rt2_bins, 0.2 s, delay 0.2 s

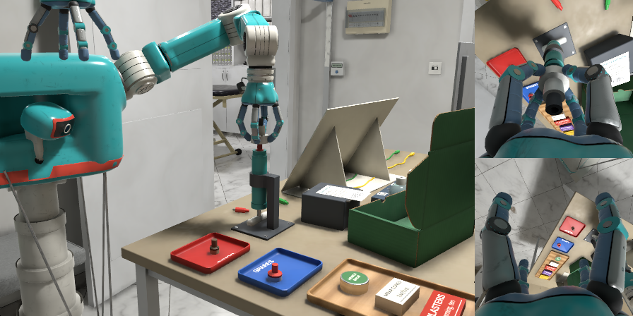R 418 27 410, 0 0 -100, 0 100 0, 126, tips 0 -73 123, 72 0 123, 0 72 123, -72 0 123. L 408 428 222, -1 0 -100, -64 76 0, 34, tips 0 24 123, 24 0 123, 0 -24 123, -24 0 123. Camera 1216 -155 410, -82 53 -23, 54 84 0

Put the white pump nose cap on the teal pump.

0 128 128 128 128 128 128 0 128 128 128 128 128 128 128 128 128 128 128 128 128 128 128 128 128 128 215 128 128 128 128 128 128 128 128 128 128 128 128
